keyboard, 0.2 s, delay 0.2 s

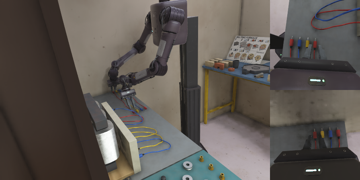R -281 617 1568, -22 86 45, 91 0 42, 22. L -100 619 1179, 21 87 -45, -90 0 -43, 22. Base. Camera 1485, -5 38 92, 99 12 0

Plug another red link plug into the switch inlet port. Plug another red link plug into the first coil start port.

R> a2 f12 w3 L> d1 f11 s5
